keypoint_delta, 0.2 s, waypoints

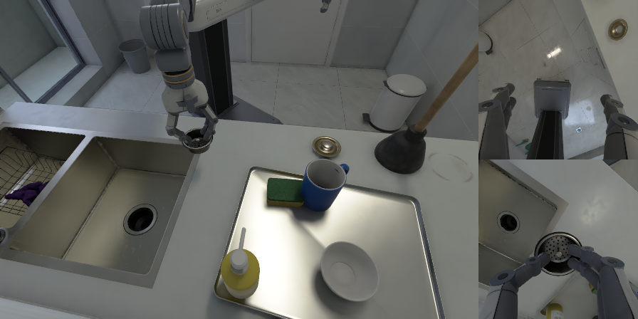R -123 401 399, 2 100 -3, 91 0 42, 26, tips 0 -21 144, 12 22 146, -12 22 146. L 266 234 752, 0 100 0, -68 0 -73, 126, tips 0 75 145, 12 -74 147, -12 -74 147. Camera 679, -3 78 62, 100 4 0

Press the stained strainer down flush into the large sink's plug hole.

R445490482441499483554500514t500468503i500529502m500524502 L500500500
